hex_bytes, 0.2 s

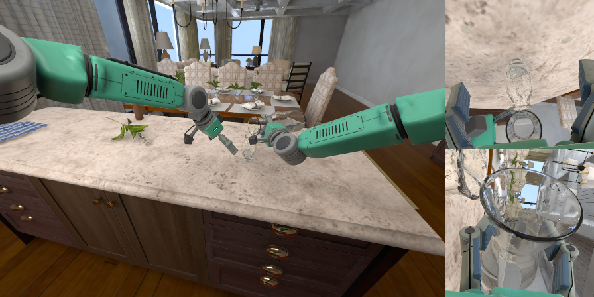R 161 260 637, -17 3 99, 9 -100 5, 53. L 1 302 538, 42 85 32, -62 0 79, 116. Base. Head 0 30. Camera 406, 0 51 86, 100 0 0

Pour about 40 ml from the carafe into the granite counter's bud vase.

8008008008008008009F1800800800800800800000800800800800800
